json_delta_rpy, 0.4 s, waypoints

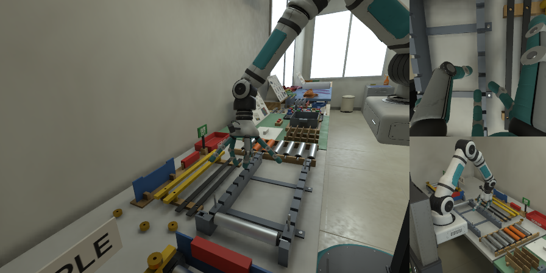R 523 262 101, -7 32 -95, 53 -79 -31, 44, tips 0 -30 147, 112 -37 129, 18 24 146, -18 24 146, -113 -37 129. Base. Camera 294 873 421, 50 -81 -31, -86 -50 -8

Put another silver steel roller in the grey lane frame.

{"arm": {"position": {"x": 49.2, "y": -142.9, "z": -5.6}, "rotation": {"roll": -2.3, "pitch": 0.8, "yaw": 22.7}, "index": {"index_x": 0.1, "index_y": 0.3, "index_z": 0.1}, "middle": {"middle_x": -0.5, "middle_y": -0.5, "middle_z": 0.0}, "ring": {"ring_x": 0.2, "ring_y": -0.1, "ring_z": -0.4}, "little": {"little_x": -0.1, "little_y": -0.1, "little_z": -0.1}}, "base": {"forward": -0.1, "left": -0.2, "turn_left": 0.0}}
